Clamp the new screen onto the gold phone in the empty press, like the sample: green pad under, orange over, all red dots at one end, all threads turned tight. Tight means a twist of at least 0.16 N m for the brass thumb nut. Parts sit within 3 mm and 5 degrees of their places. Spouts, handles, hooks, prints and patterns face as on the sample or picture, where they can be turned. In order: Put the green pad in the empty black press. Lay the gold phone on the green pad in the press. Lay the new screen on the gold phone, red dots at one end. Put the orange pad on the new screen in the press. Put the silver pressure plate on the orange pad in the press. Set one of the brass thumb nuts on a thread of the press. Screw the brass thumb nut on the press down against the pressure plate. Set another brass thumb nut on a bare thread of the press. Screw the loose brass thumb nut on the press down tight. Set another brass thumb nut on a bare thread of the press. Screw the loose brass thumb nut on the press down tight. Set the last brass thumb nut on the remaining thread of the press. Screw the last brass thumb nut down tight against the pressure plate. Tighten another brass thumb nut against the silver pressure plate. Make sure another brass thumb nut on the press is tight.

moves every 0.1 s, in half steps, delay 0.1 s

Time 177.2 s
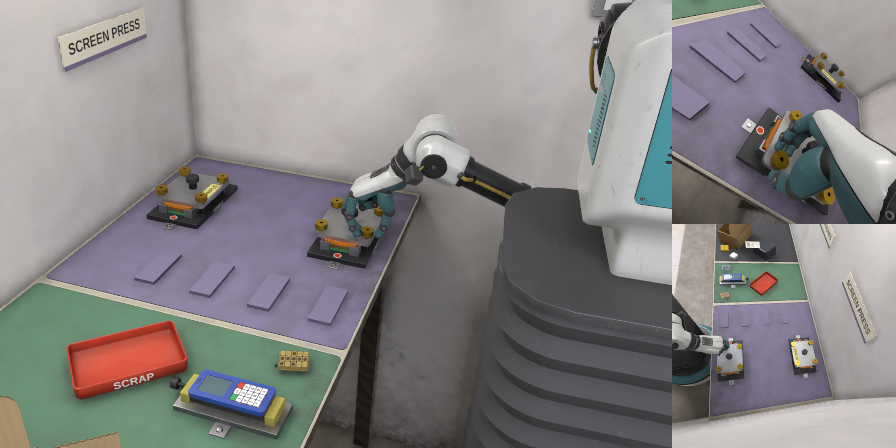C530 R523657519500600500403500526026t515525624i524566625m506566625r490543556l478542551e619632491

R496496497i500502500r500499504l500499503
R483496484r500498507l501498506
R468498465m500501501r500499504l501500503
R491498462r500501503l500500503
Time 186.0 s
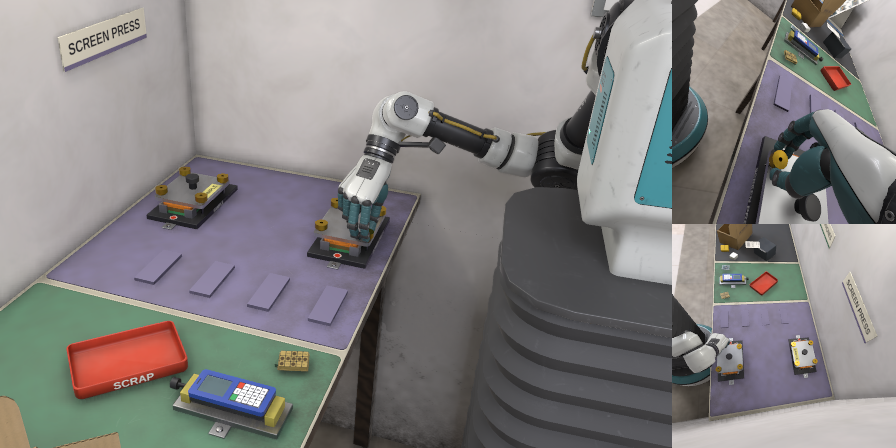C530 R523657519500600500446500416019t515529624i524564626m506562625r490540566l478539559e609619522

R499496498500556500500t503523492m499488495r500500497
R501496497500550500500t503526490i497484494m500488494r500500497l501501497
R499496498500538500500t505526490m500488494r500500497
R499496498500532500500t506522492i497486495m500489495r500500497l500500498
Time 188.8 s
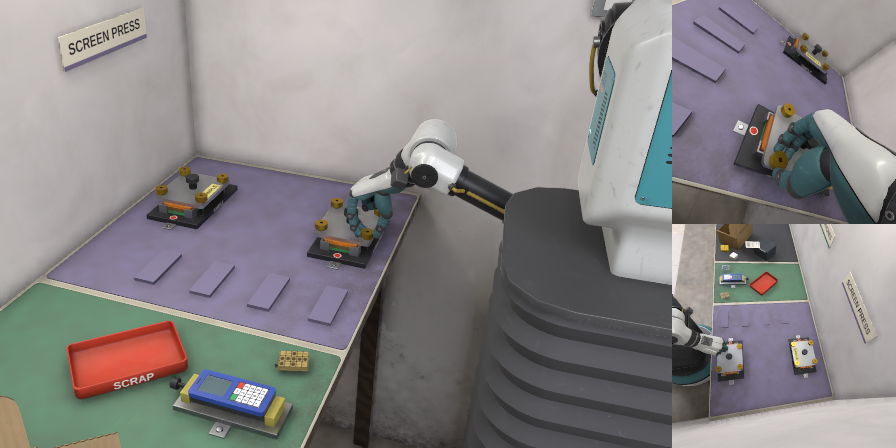C530 R523657519500600500412500547015t512531623i524562625m506560624r490543556l478542551e614634481

R496496497500512500500t514532486
R496496497500512500500
R496496497500510500500
R496496497500506500500
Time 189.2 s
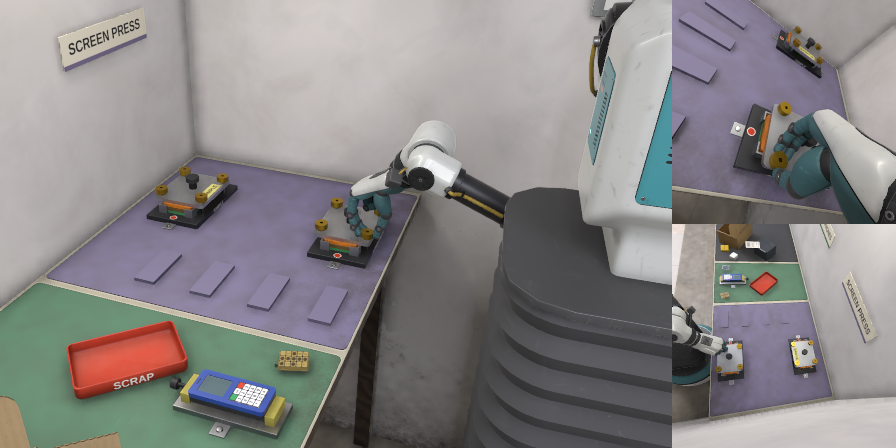C530 R523657519500600500416500554015t512531624i524562625m506560624r490543556l478542551e613634478

hold
Rt515532485i497482493
hold
Rt511522492i498488496m499492496
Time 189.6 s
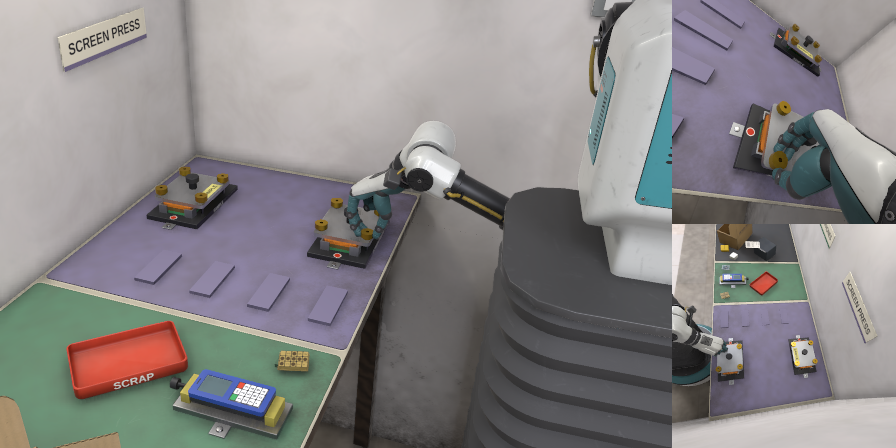C530 R523657519500600500416500555015t512531624i524562625m506560624r490543556l478542551e613634477

R496496497500498500500t502505499i499497499m500498499
R496496497500496500500t499499500i500502500m500502500
Rt500497500i500504500m500504500
R499498498500498500500t501495500i500507500m500507500r500500501l500500501
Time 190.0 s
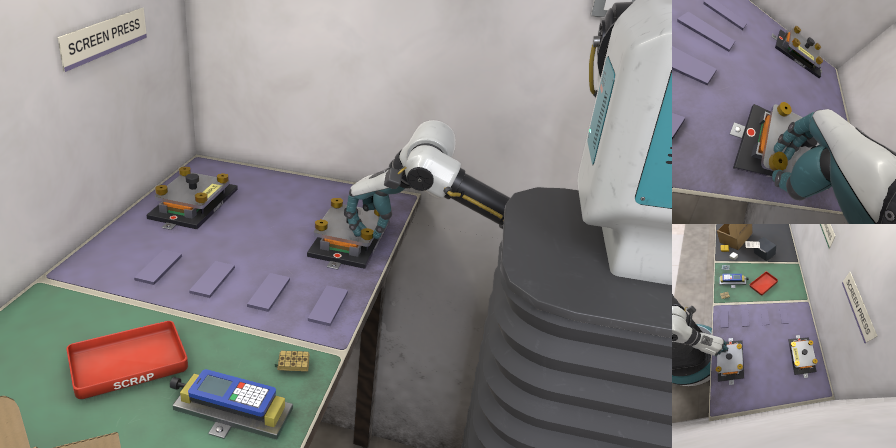C530 R523657519500600500415500553020t510528624i524564625m506562625r490543556l478542551e613634478

R499498498500496500500t504494500i500507500m500508500r500498503l501499504
Rt504495500r500497504l501497504
Rt503498501i500502500m500503501r500497505l500499504
Rt501500501r500499506l500500502
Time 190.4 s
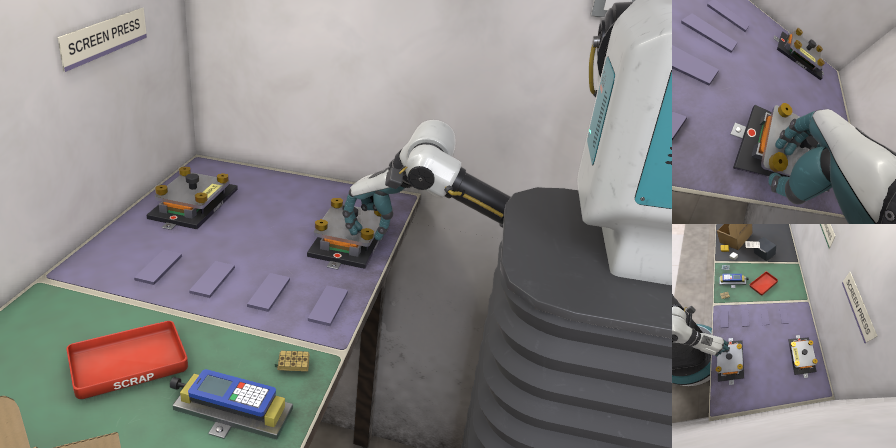C530 R523657519500600500414500552034t514522624i524570625m506570625r490540560l478539555e613634479

Rl501500502
Rt500501500r500501503l501500502
Rr500500502
Rr500500501l500500502
R501498497500490500500
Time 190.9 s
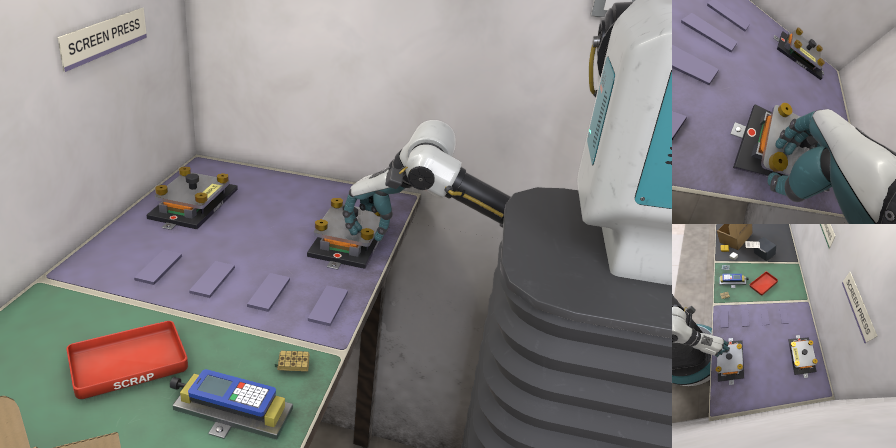C530 R523657519500600500414500552033t515523625i524570625m506570626r490540566l479540557e613634479

R499498498500456500500
R499498498500426500500l500500501
R500498500500416500500
R499498498500414500500
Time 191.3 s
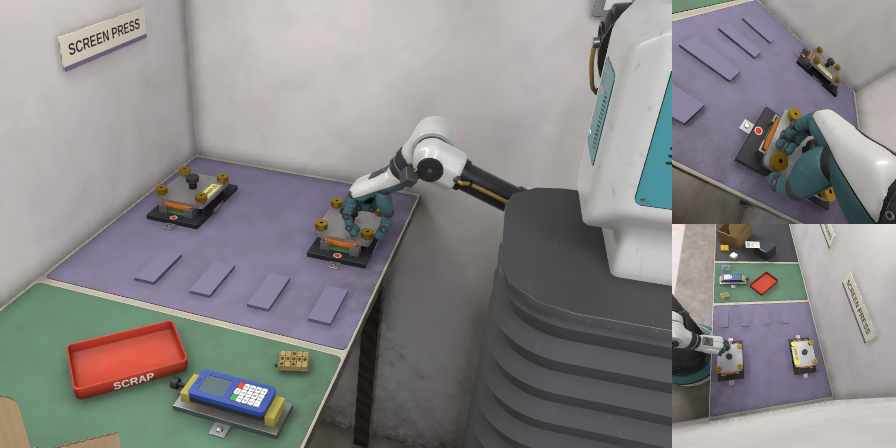C530 R523657519500600500401500516033t515523625i524570625m506570626r490540566l478540559e621630499

R498496496498414501500
R498496496498424501500
R498496496498456501500
hold
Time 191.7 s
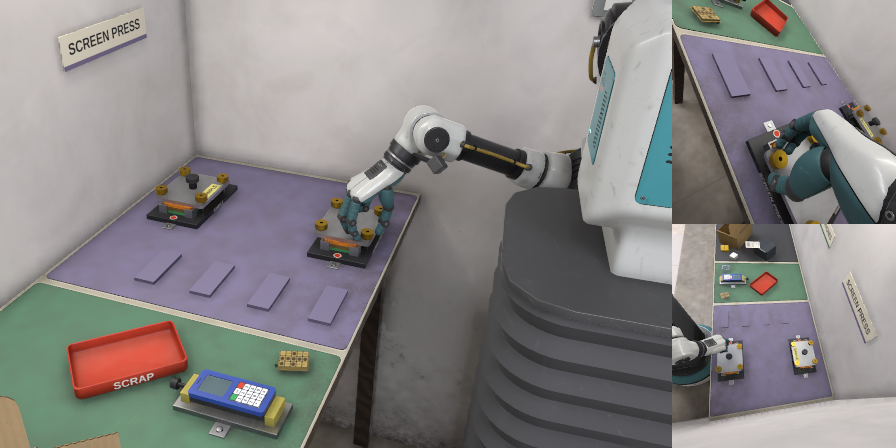C530 R523657520500600500408500460033t515523625i524570625m506570626r490540566l478540559e621621517

hold
hold
hold
R500498500
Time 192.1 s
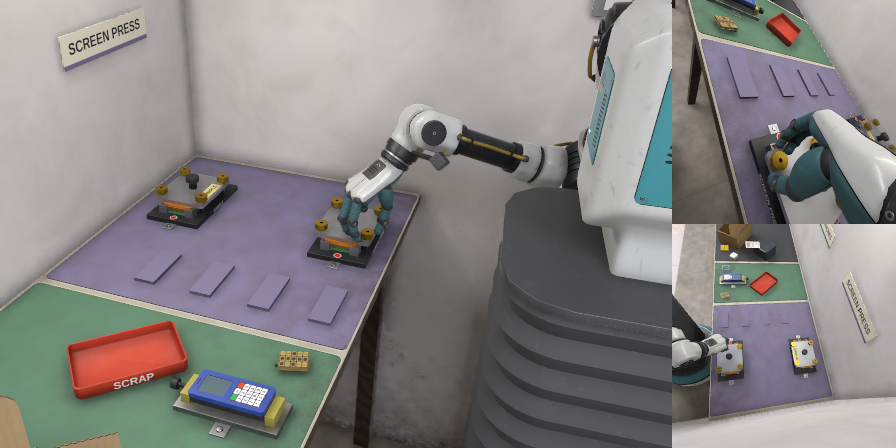C530 R523657519500600500409500458033t515523625i524570625m506570626r490540566l478540559e621621517

hold
R499500498
hold
R501498497
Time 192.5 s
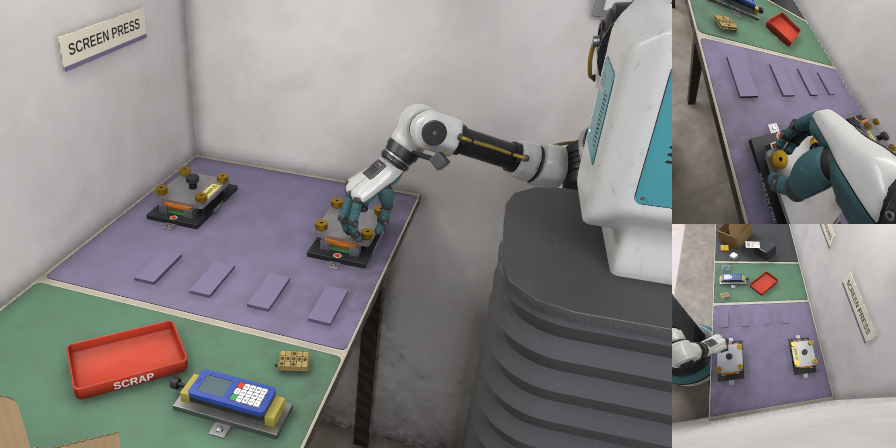C530 R523657519500600499409500458033t515523625i524570625m506570626r490540566l478540559e621621517

hold
hold
Rt500506500i500495500m500495500
R497498499500502500500
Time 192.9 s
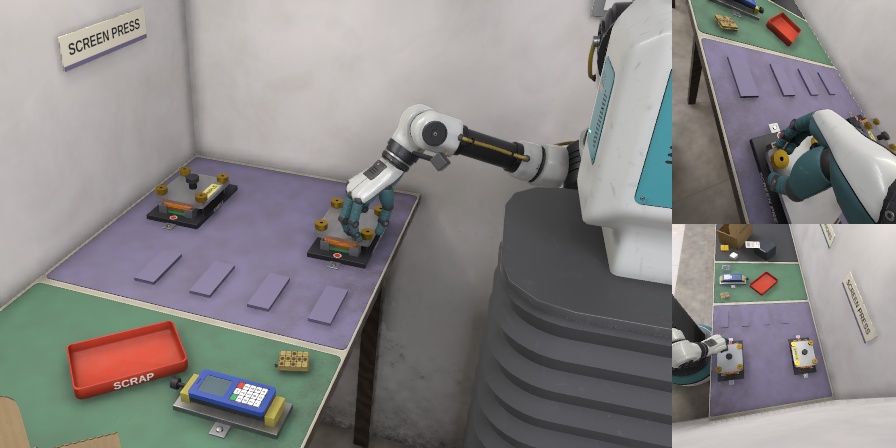C530 R523657519500600499409500458032t515523625i524570625m506570626r490540566l478540559e621621517

Rt500506500i500495500m500494500
R499496498500502500500t500505500i500495500m500494500
Rt500502500i500495500m500494500
R499498498502502499500t500500499i500499500m500494500
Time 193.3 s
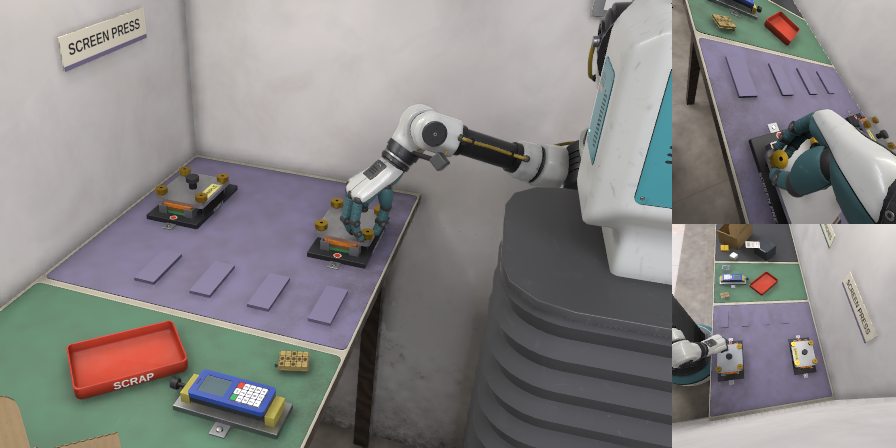C530 R523657520500600499409500459020t515529625i524565626m506563626r490540566l478540559e621621517

R499498498502512499500t501513496i499493498m500494497r500500499l501500499
R501498497500522500500t503526491i498488496m500490494r500500497l501500498
R501498497500526500500t504535485i497483493m499485491l501500497
R501496497500526500500r500500497
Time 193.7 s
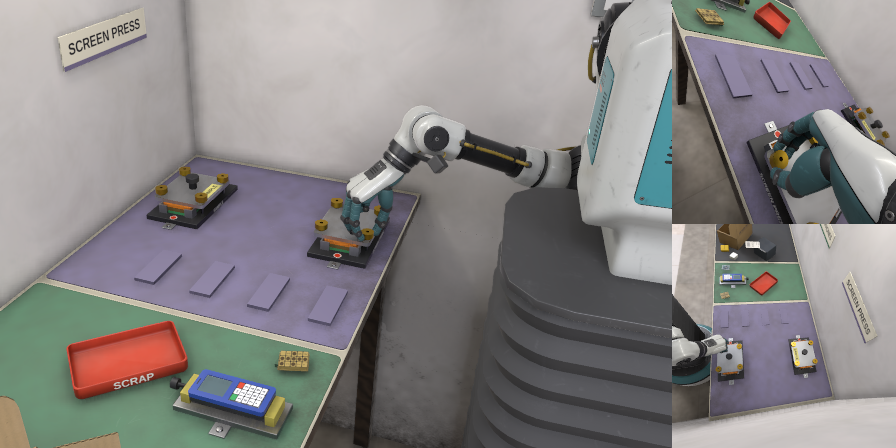C530 R523657519500600500405500469017t514531624i524563625m506562625r490540564l479540558e622622515

R499496498500526500500t506533486r500500497l500500498
R497496499502526499500m500484492r500500497l500500498
R499496498502526499500t508532486i497483494r500500497l500501498
R497496499501526502500
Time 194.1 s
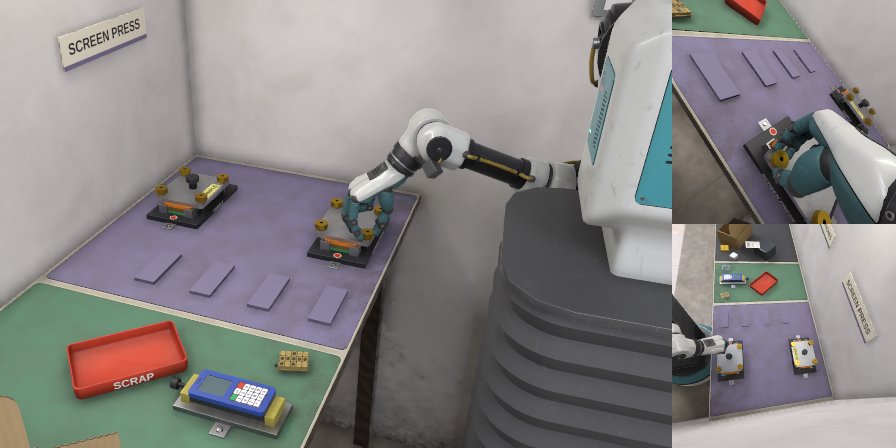C530 R523657519500600500401500489015t511532624i524563625m506561625r490540561l479540555e622626508

R499496498500528500500t510532486r500501497l500501498
R499496498500528500500
R499496498500526500500
R498496496502526499500t512532486m499485493r500501499l500501498
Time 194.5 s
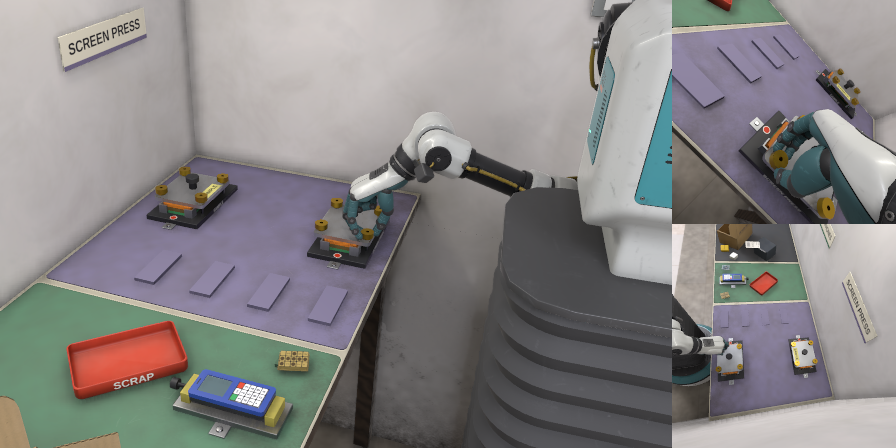C530 R523657520500600499401500511014t509533623i525562625m506561625r490541558l478541553e621630498

R498496496502520499500
R499496498500512500500t515532486r500501499
R499496498500510500500
R499496498500510500500
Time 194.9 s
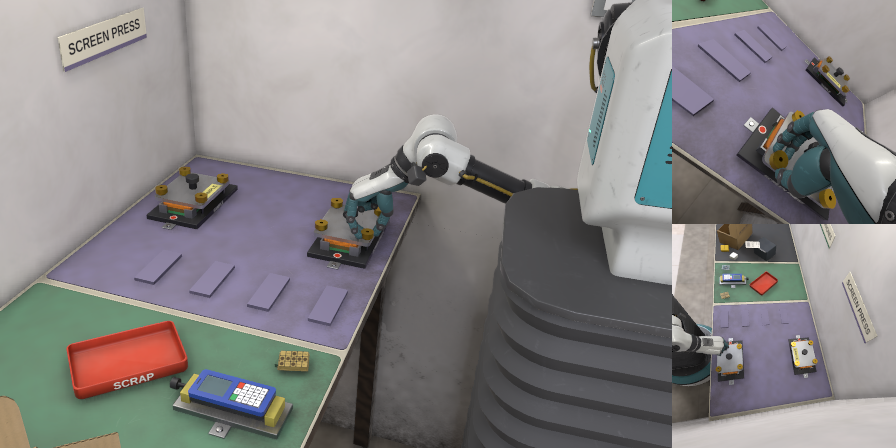C530 R523657520500600500402500521013t508533623i525562625m506560625r490541557l478542551e620631494

R499496498502510499500t517532486i496484494r499501499
R498496496502510499500
R498496496500510500500t518532485i496483493r500501499
R499496498500510500500
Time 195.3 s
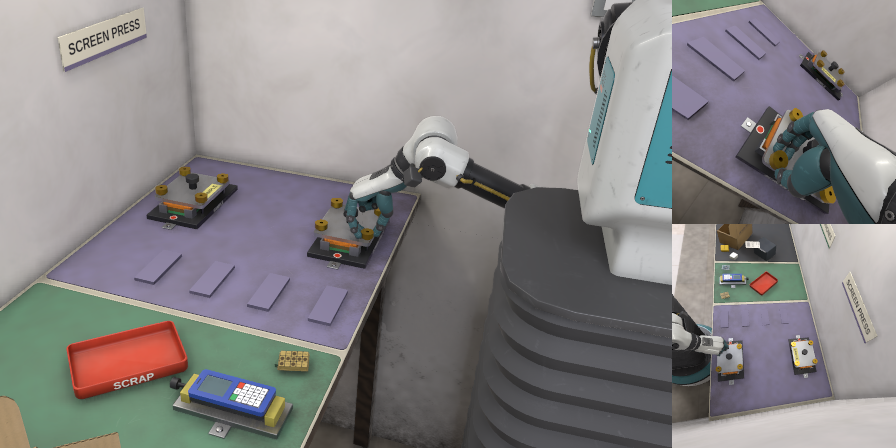C530 R523657519500600500404500528014t509533623i525562625m506560625r490542556l478542551e619632490

R499496498500510500500
R498496496500510500500t518533485
R498496496500510500500
R498496496500510500500
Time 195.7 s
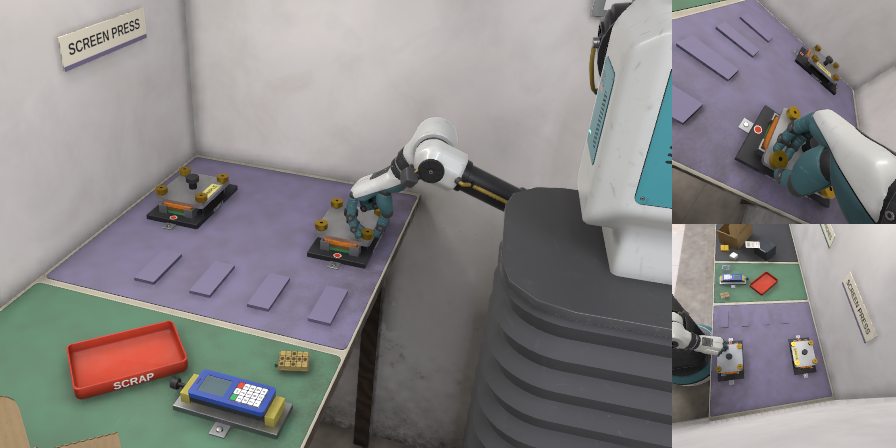C530 R523657520500600500406500535014t510532624i525562625m506560625r490543556l478542551e618633487

R499498498500500500500t519533484i496482493
hold
hold
hold
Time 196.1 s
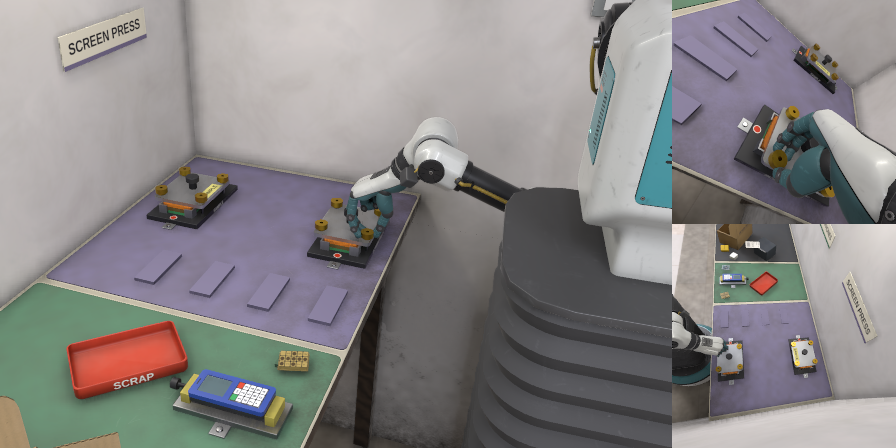C530 R523657520500600500406500534013t512532624i525562625m506559624r490543556l478542551e618633487

hold
R498498496500500500500t518534484i495480492m499488494
hold
hold
Ri495479491m501492496
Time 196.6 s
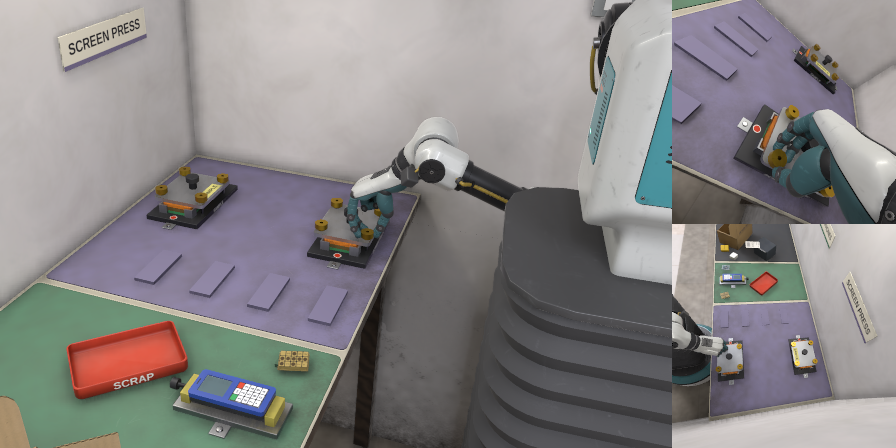C530 R524657520500600500406500534012t513532624i525563625m505556623r490543556l478542551e618633488

Rt515532486i495480492
R498498496500494500500t509516495i498490497m500496498
R497498495500484500500t499500500i501500500m499500500
R496498493500484500500t500498500i501502500m499502500
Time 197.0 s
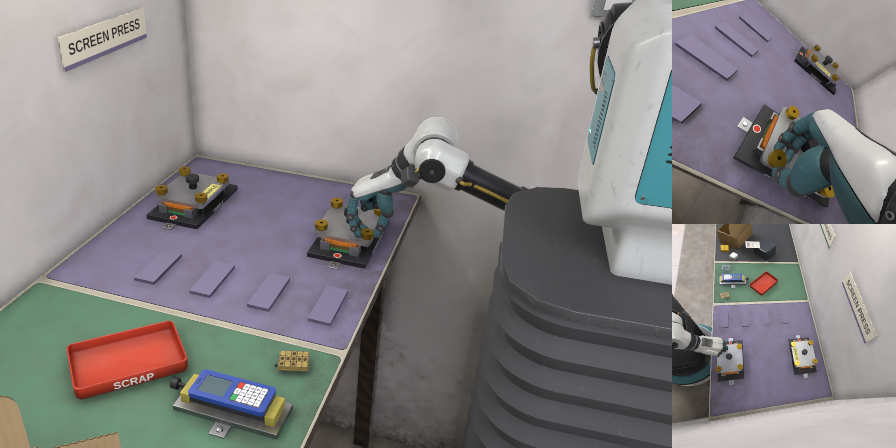C530 R523657520499600500405500530014t513532624i524564626m505557624r490543556l478542551e619632490

R497498495500490500500t500496500i500504500m499504500
Rt502491500i500509500m500511501r500499502l500499502
R500498496499498498500t503491500i499506500m501513501r500499503l500499503
Rt503495500i499502500m502509501r500498507l501498506
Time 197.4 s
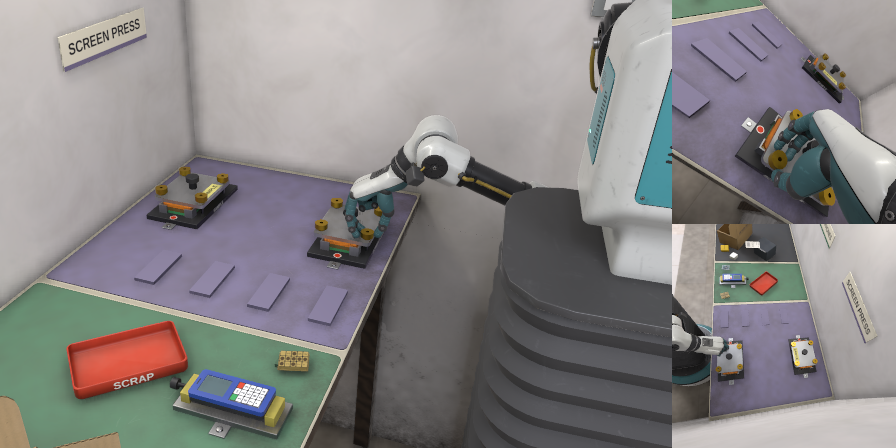C530 R523657519499600500403500524028t513525624i525570626m504565624r490542557l478541552e620632492

R499498498500498500500t502500500r500499506l500499504
Rm501500500l500500503
R500498500r500500502l500500502
Rr500500502
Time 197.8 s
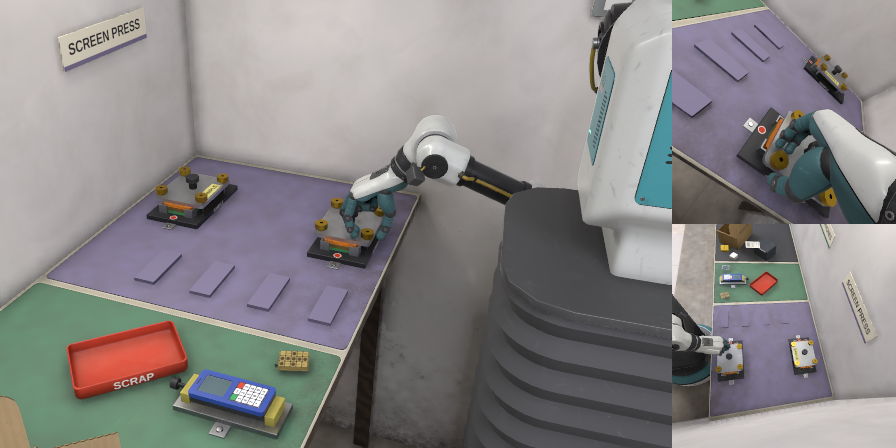C530 R523657519500600499403500523033t515523624i524571626m506571625r490541563l478540557e620631493

Rr500500502
R499488498r500500502l501500501
R499472498t500501500i500498499l501499502
R488454504500504500500t500504500i500495499m500496500
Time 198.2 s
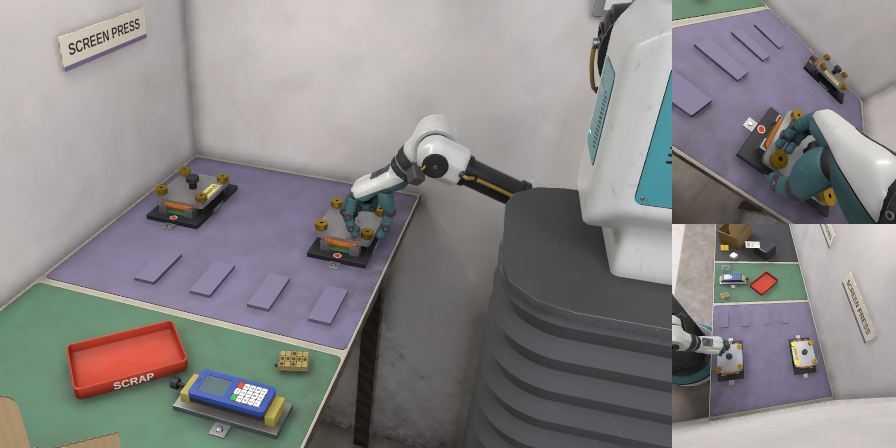C530 R523656520500600499403500523033t515523624i524570626m506571625r490540566l479540558e619631494

R475444513500510500500t500504500i500496500
R455452526502518499500t500501500i500500501m500499500
R436472538502526499500t500508498i499497499m500497499r500500499l500500499
R428496540500528500500t499500500i500499500m500501500r499500500l500500499
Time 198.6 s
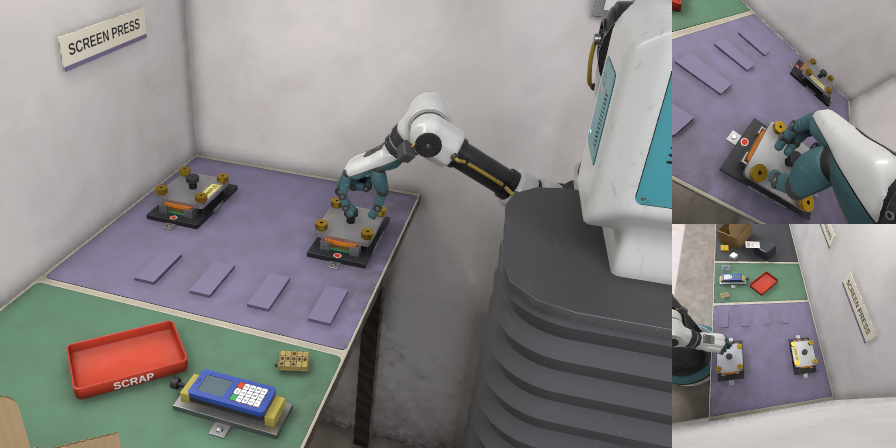C530 R516646524500600500406500533026t515526624i524567626m506568625r490540566l479539560e605632495

R434516539500528500500t501510498i499494499m500495499r500500499
R452530529500520500500t502517495i499491498m500492498r500500497l500500498
R473542514502512499500t500498500i500501500m500501500r500500501l500500501
R491540505t499491502m500503501
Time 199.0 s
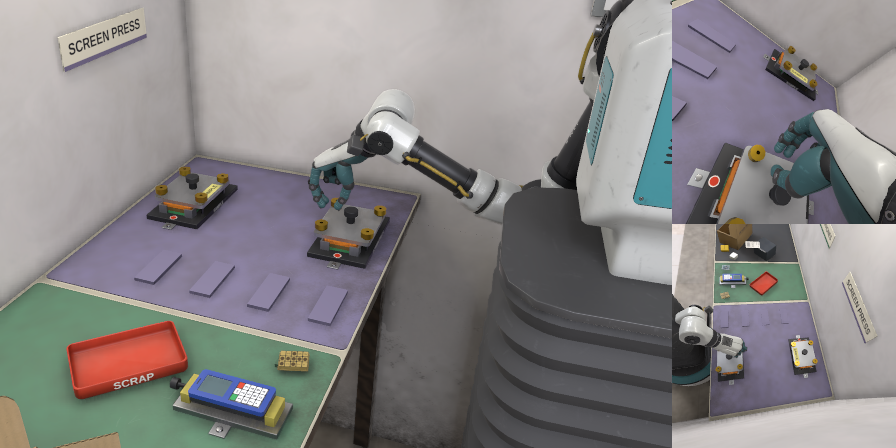C530 R504651532500600499413501549006t516540621i523559624m506561623r490540564l479539558e594631492

R499530498m500504502r500500502
R503518496
hold
hold
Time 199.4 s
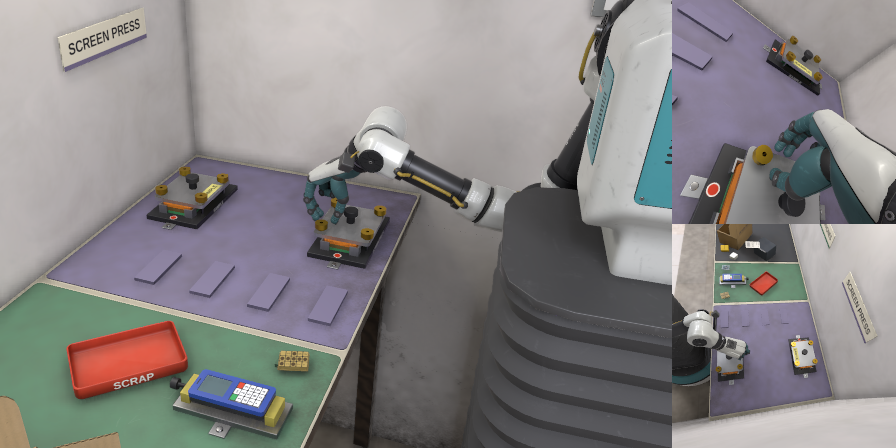C530 R503657532501600500413500550023t515528624i524565625m506566625r490540566l479539560e595632491

hold
hold
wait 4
R491494500
R478494498
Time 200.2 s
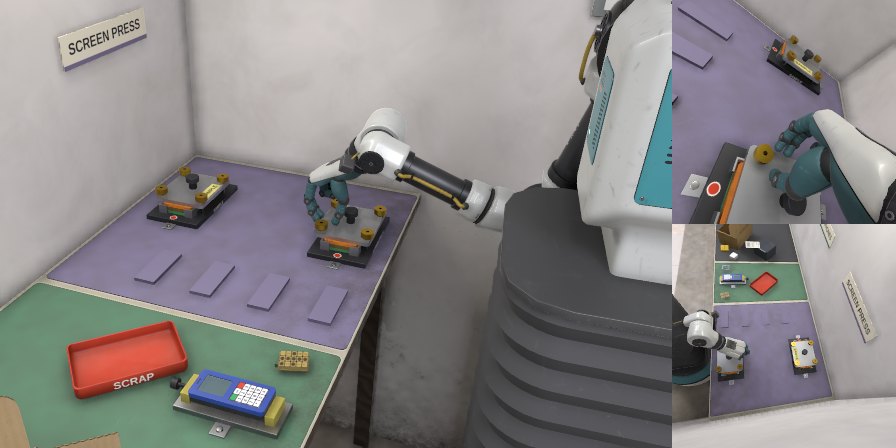C530 R503657532500600500413500550023t515528624i524565625m506566625r490540566l479539560e594632491

R465496462
R460498426
R488498425
R523496454t512509500
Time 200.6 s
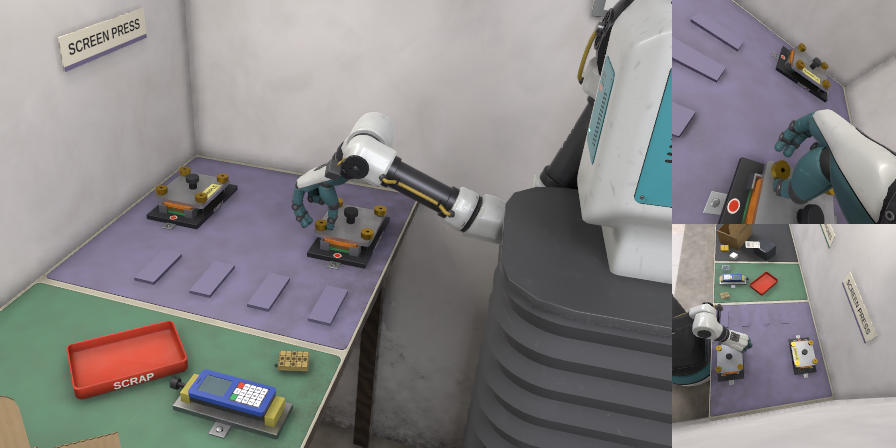C530 R497657522500600500413500550026t512524624i524565625m506566625r490540566l479539560e587632479

R550498519t503504500
R550498566498498501500t500498500i500503500m500503500
R527500565499484498500
R497500533501472497500i498498499m499496498
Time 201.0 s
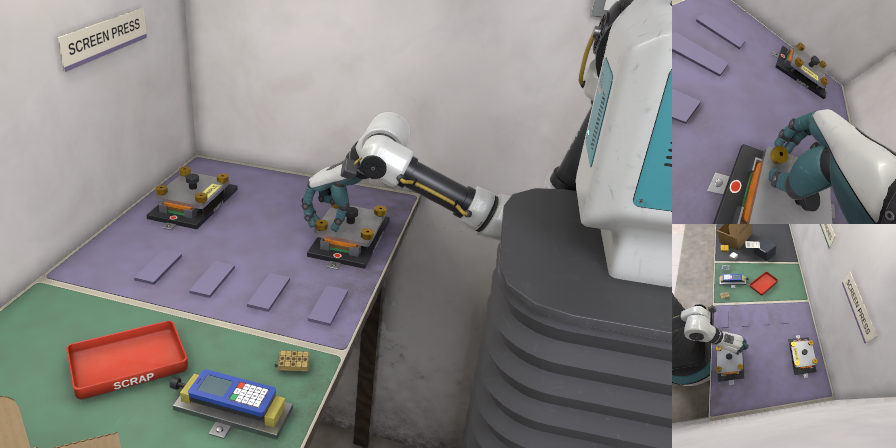C530 R504657528500600500412500547030t515527624i525573626m507570626r490540566l479539560e595633486

R479496490500464500500i499496499
R478494466500464500500i500499500
R487494471501478502500
R495496487
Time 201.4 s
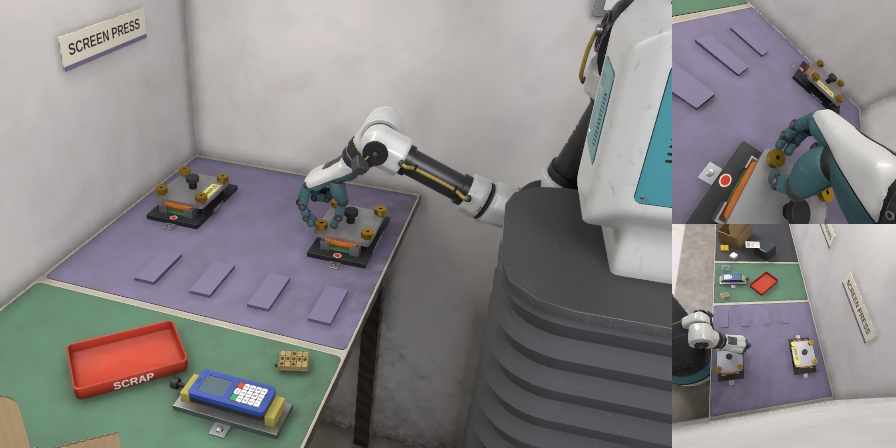C530 R501657527500600500403500524029t515525624i524568625m506569625r490540566l479539560e595631493

hold
R501498502500500500500
Rt500504500i500496500m500496500
hold
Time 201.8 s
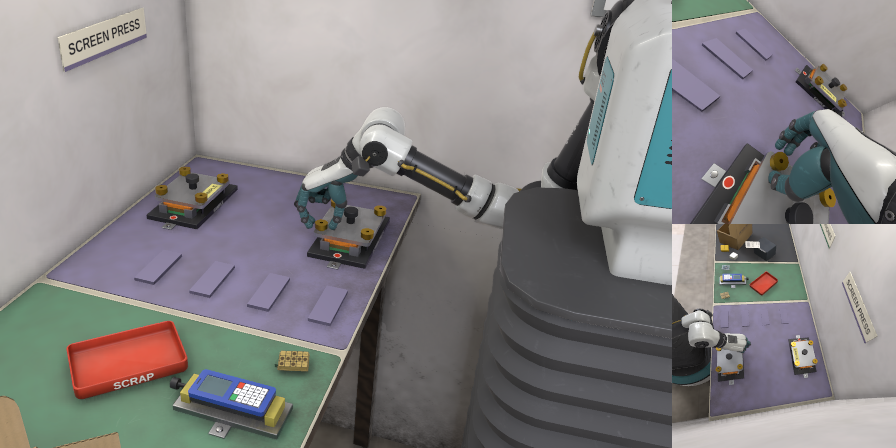C530 R501657526500600500403500523027t515525624i524568625m506568625r490540566l479539560e595631493

R501496497500502500500t500504500i500496500m500496500
Rt500501500i500496500m500496500
R501498497500502500500t500499500i500496500m500496500
Ri500498500m500498500
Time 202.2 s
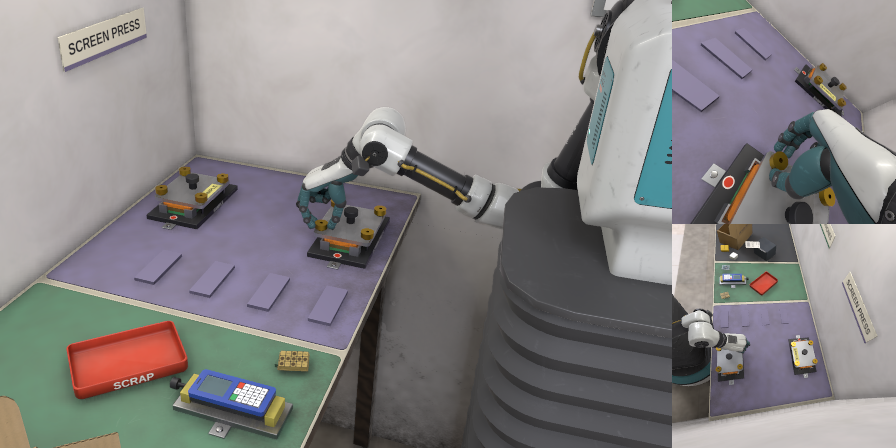C530 R501657526500600500403500524021t515527624i524563625m506563625r490540566l479539560e595631492

R501498497502506499500t501512497i499495498m500496498r500500499l500500499
R501498497500532500500t503525492i498490496m499490495r500500497l501500497
R501498497500554500500t504533486i497485494m499486493
R501496497500552500500t505532487r500500497l501501497
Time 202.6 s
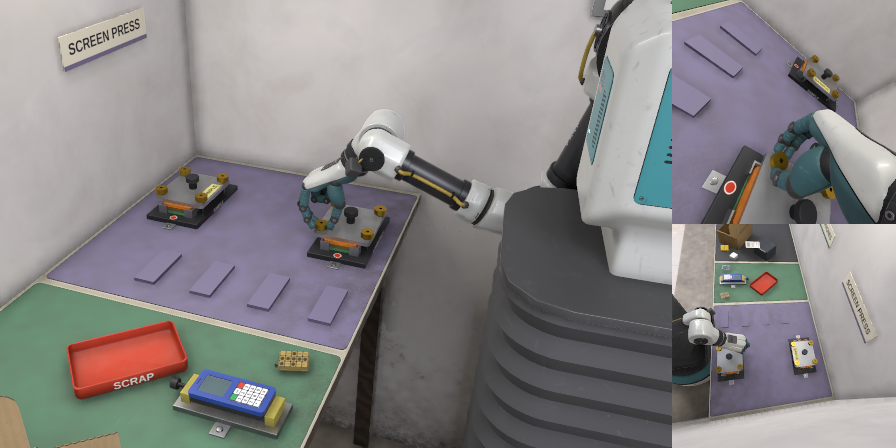C530 R501657526500600499411500545017t512530623i524561625m506562625r490540564l479539557e592632486

R499496498502540499500i498485495m500484493r500500497l501500497
R500496500502534499500t510530488r500500497l501500498
R500496500500532500500r500500497l500500498
R502496499500524500500t512531487r500500497l500500498
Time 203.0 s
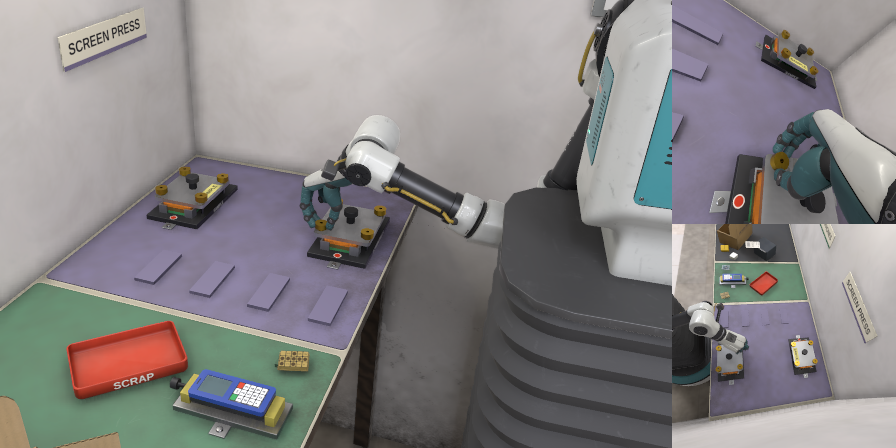C530 R501657526500600500424500565016t509531623i525560625m507563625r490540561l479539555e589632480

R501496497500514500500
R501496497500512500500t514531487r500501498l500501498
R501496497502512499500
R499496498502510499500
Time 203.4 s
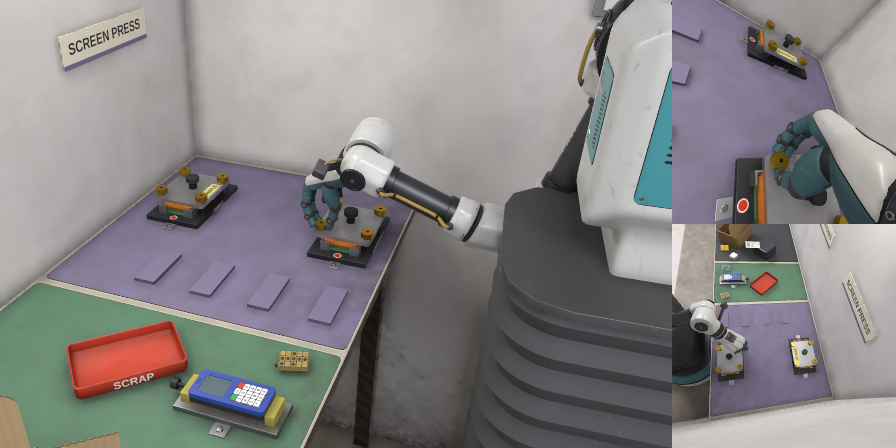C530 R501657526500600500433500574015t509531623i525560625m508562625r490541558l479540552e587632476

R499496498500510500500t515531487i496486494m498484492r499501499l500501499
R501496497500512500500
R499496498500512500500t516532486i496485494r500501499l500501499
R499496498500512500500
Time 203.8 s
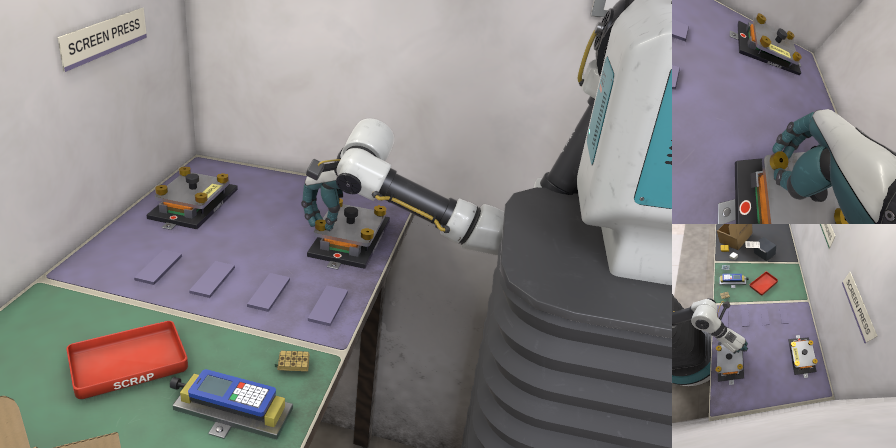C530 R501657526500600500439500579015t510531623i525560625m508562625r490542557l478541551e586632475

R499496498500512500500t517532486r500501499
R501496497500500500500
hold
hold
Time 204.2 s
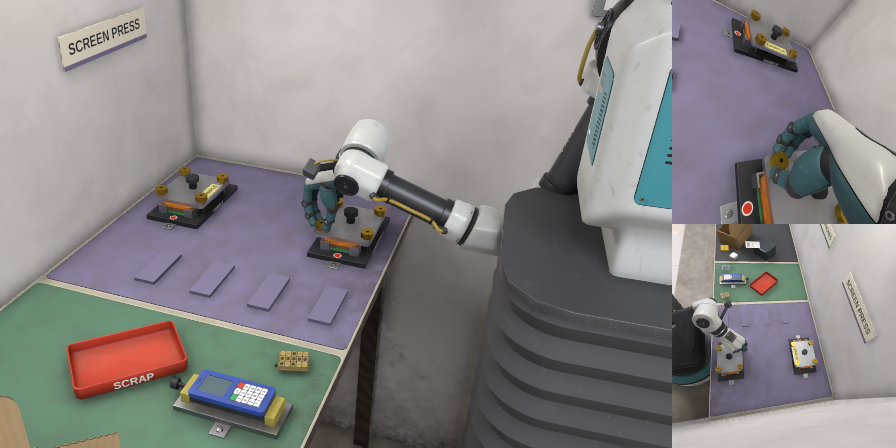C530 R501657526500600500440500580016t516530624i525560625m507562625r490542556l478542551e586632475

hold
hold
R501498497500490500500t509529488i496486494m498485493
R501498497500480500500t504514496i498494498m499493497
R501496497500484500500t499500500i500501500m500501500
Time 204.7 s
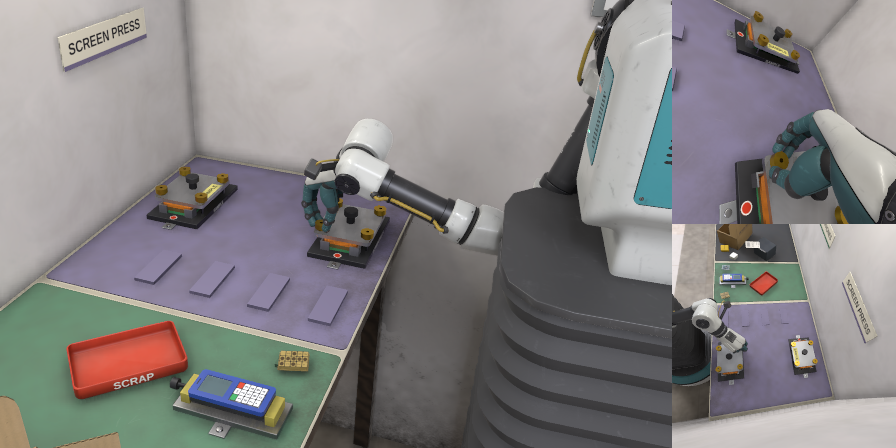C530 R501657526500600500436500577016t517530624i525561625m507562625r490542556l478542551e587632476

Rt499497500i501502500m501503500
R502498499500498500500t500496500i500504500m501504500
Rt500493500i500508500m500507500r500498502l500499501
Rt499495500i499508500m499507500r500498506l501498505
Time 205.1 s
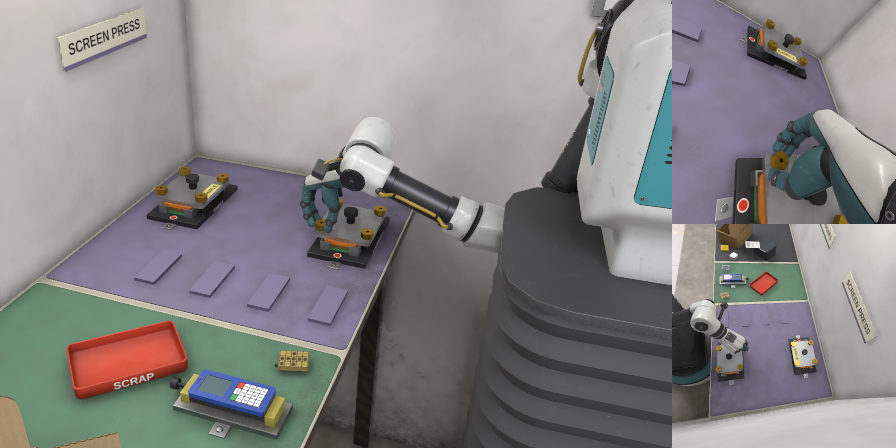C530 R501657526500600500431500573024t516527624i526564625m507566625r490542556l478542551e588632477

Rt499497500i499505500m499503500l500499504
Rt499500500l500499503
Ri499500500r500500502l500500502
R499494498r500500502
